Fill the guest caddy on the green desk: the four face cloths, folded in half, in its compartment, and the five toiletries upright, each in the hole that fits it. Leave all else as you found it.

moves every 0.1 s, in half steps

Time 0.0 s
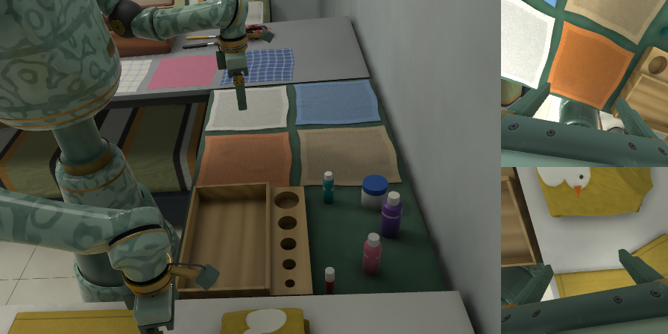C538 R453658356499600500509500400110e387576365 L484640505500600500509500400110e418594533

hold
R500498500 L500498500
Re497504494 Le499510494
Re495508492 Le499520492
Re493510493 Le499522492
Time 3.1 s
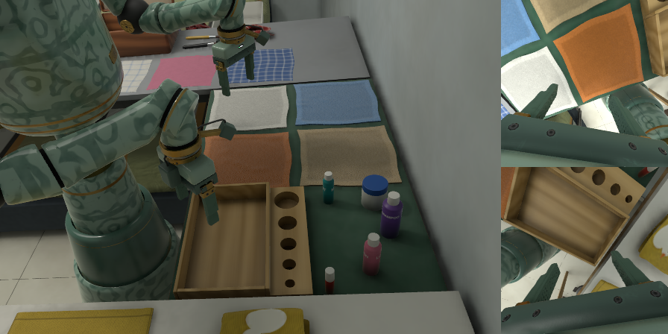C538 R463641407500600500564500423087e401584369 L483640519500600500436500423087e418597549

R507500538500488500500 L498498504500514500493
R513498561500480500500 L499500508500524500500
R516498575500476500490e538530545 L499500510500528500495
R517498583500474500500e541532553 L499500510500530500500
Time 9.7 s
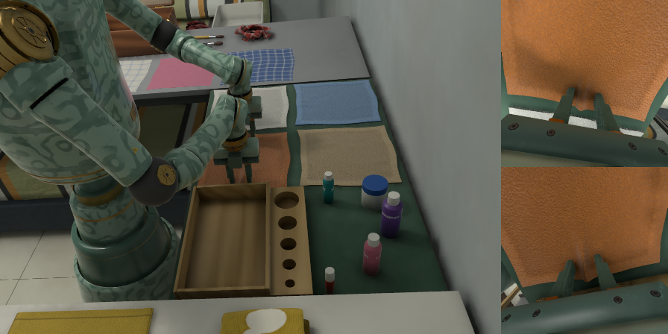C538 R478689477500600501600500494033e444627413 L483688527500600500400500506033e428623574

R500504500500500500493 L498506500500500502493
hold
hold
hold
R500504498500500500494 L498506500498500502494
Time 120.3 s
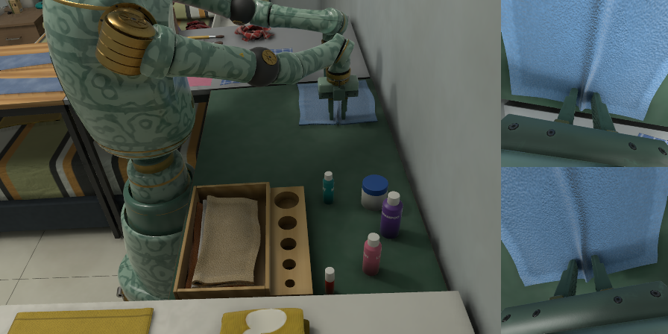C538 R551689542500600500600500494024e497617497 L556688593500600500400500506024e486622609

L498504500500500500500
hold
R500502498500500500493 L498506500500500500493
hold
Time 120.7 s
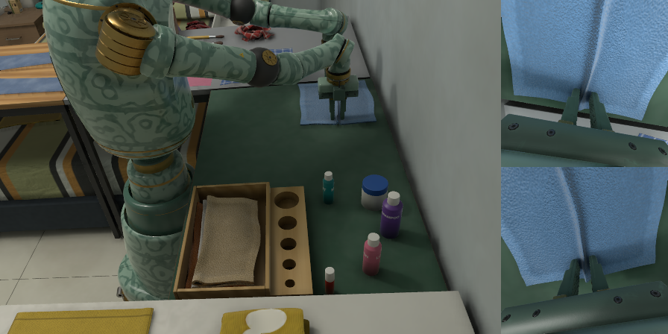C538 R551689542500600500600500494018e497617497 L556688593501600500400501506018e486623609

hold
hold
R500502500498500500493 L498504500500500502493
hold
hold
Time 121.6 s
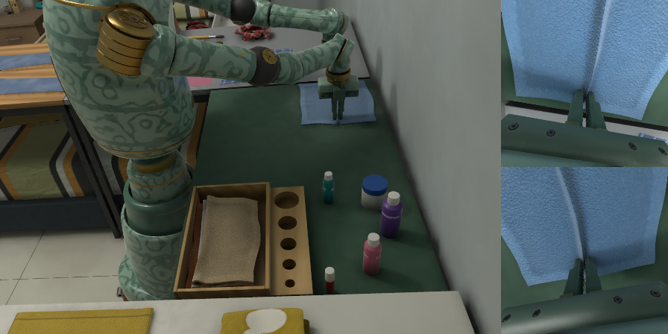C538 R551689542500600500600500494006e497617497 L556688593501600500400501506007e486622609

hold
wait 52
R498492498 L496496500
R498480498 L496484500
R500466500 L498468500
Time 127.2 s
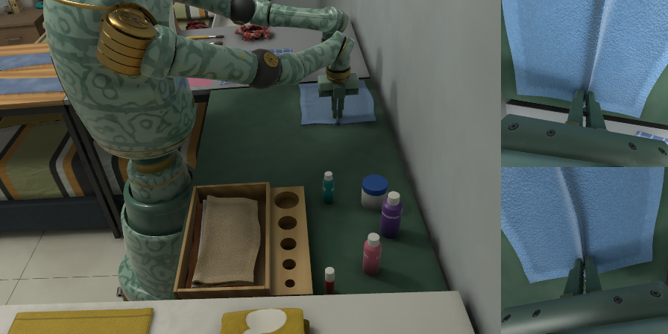C538 R551687542500600500600500494005e498618495 L556686593500600500400500506006e485622610

R500456500 L500456502
R498452500 L500452500500500500495
R498452498 L500452500
R498450500 L498452500
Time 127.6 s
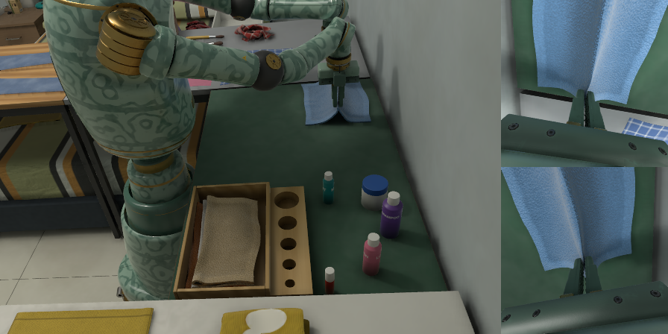C538 R551678542500600500600500494005e499617492 L556677593501600500400501506004e486620613

R498452500 L498452500
R500452498 L500452500
R500452498 L500454500
R498454500 L500454500
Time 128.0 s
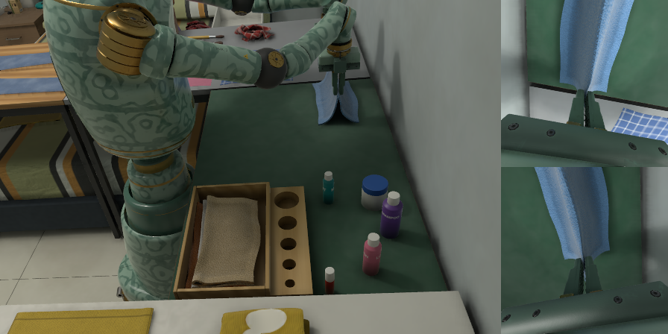C538 R551667542500600500600500494005e501615490 L556667593500600500400500506004e487617616

R498454500 L498454500
R498452498e513480491 L498452500
R496450498 L496452500
R492452497 L492452499
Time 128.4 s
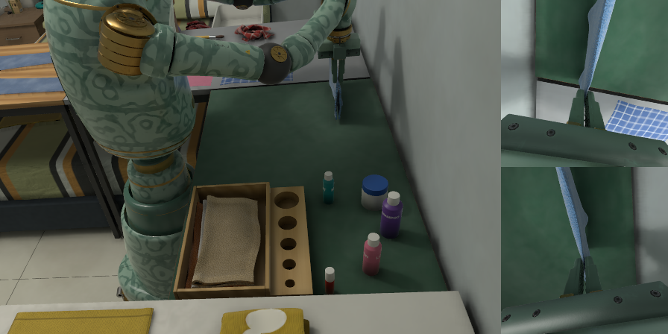C538 R551656542500600500600500494005e504611488 L555656593500600500400500506004e488613618

R488452497 L486454497
R484454495 L482456495
R481458493 L480460496
R475464492 L475464492
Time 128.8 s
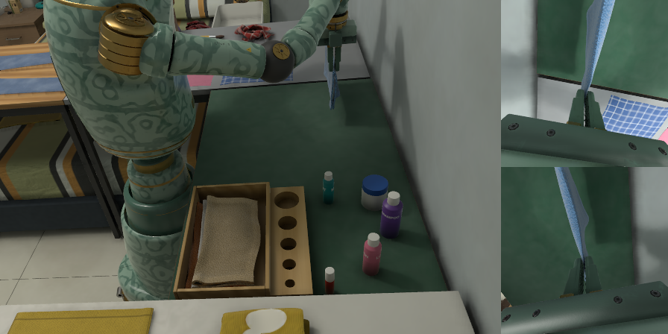C538 R547647541500600500600500494005e505609485 L551647592501600500400501506004e488609622

R469468490 L467468491
R463472487 L459472487
R459478483 L457478485
R458486481 L457486483
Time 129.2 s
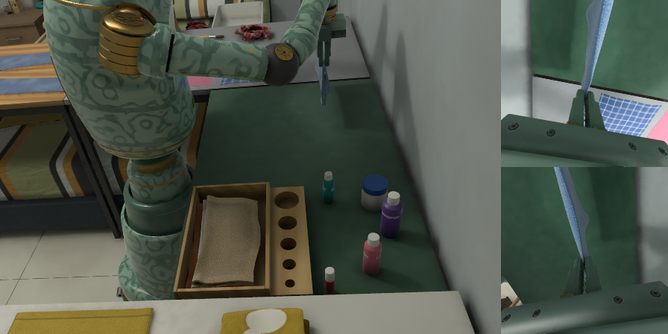C538 R539642538501600500600499494005e507607478 L543642589501600500400501506004e485606628

R460492481 L456494481
R460496477 L458496479
R460498475 L460498475
R460500471 L462498471e494502504
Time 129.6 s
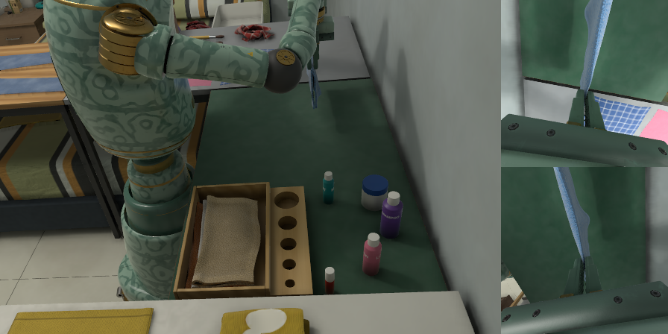C538 R531641534500600500600500494005e508607469 L534641584500600500400500506004e483605631

R461498469 L462498471e496504502
R468498474 L468498476
R476500480 L476500482
R487500489 L489500491
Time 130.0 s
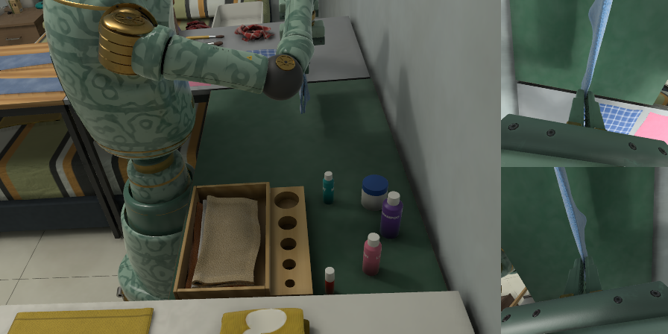C538 R525641529500600500600500494005e508606462 L529641579500600500400500506004e483605632

L496500496
hold
hold
hold
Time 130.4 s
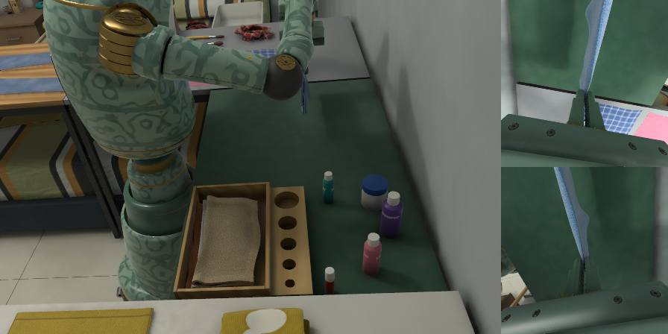C538 R525641528500600500600500494005e508606461 L528641579500600500400500506004e483605632

hold
hold
hold
hold
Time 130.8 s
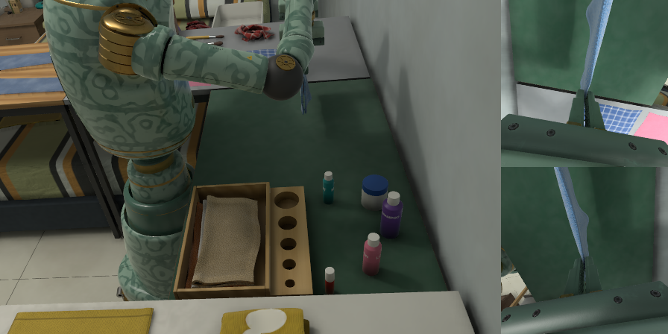C538 R525641528500600500600500494005e508606461 L528641579500600500400500506004e483605632

hold
hold
hold
hold
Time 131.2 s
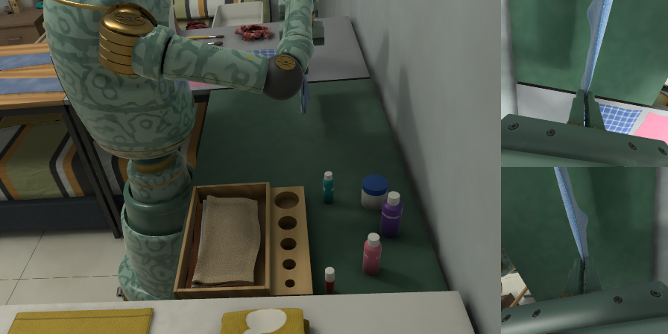C538 R525641528500600500600500494005e508606461 L528641579500600500400500506004e483605632

hold
hold
hold
hold
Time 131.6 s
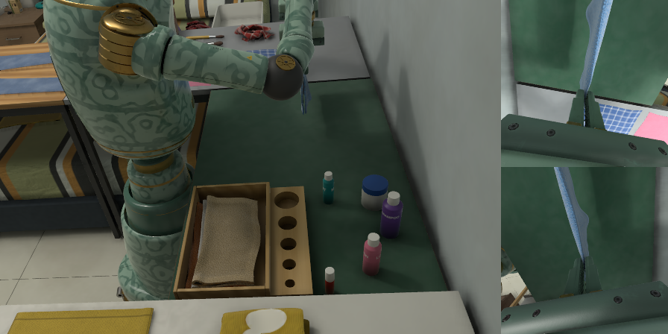C538 R525641529500600500600500494005e508606461 L528641579500600500400500506004e483605632

hold
hold
hold
B500499500
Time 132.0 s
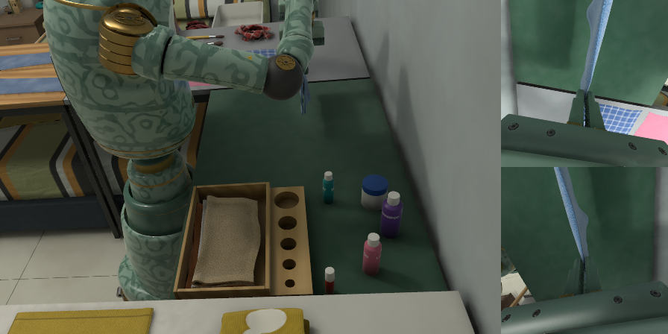C538 R525641528500600500600500494005e508606461 L528641579500600500400500506004e483605632

B497495500
B493486500
B488476500
B484467500
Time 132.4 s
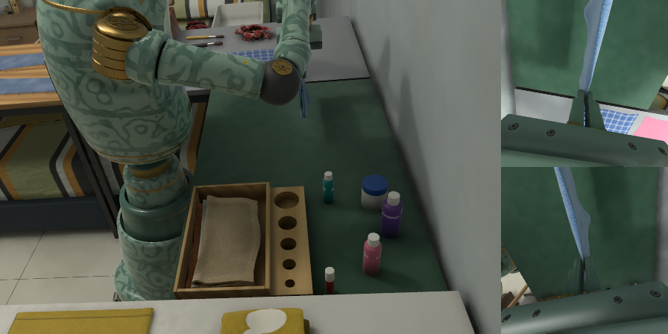C538 R523641523500600499600500494005e506606456 L526641574500600499400500506004e481605626

B480461499
B478457499
B477455500
B478456500
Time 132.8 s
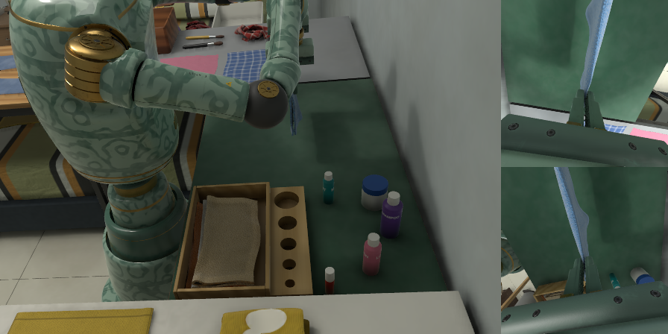C538 R514641502500600500600500494005e498606437 L518641552500600500400500506004e473605607

B480460500
B483465500
B486473500
B490482499
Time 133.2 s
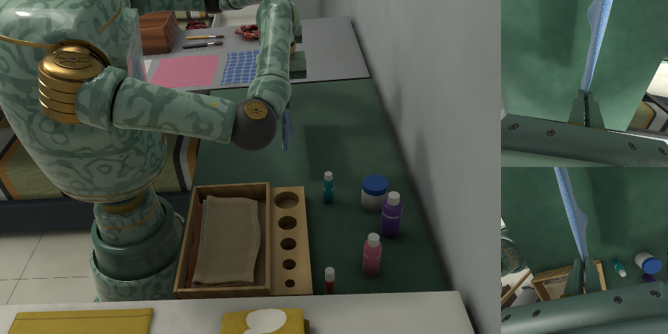C538 R509641487500600500600500494005e492606421 L512641537500600500400500506004e467605592

B496492499
hold
hold
hold
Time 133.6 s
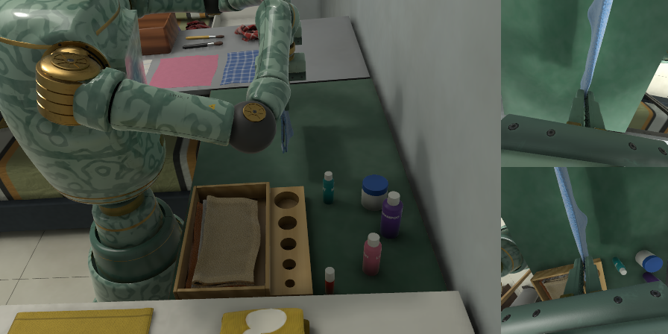C538 R509641486500600500600500494005e491606419 L513641537500600500400500507004e467605590

hold
hold
hold
hold
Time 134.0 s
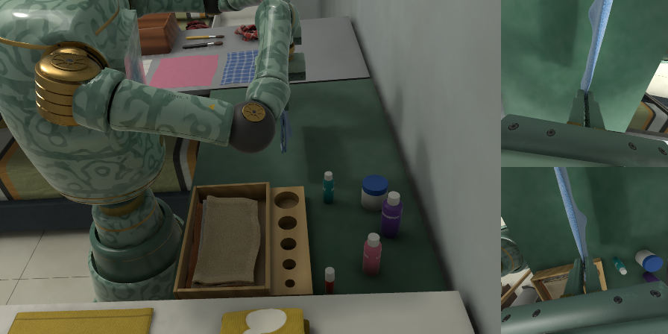C538 R509641486500600500600500494005e491606419 L512641537500600500400500507004e467605590

hold
hold
hold
hold
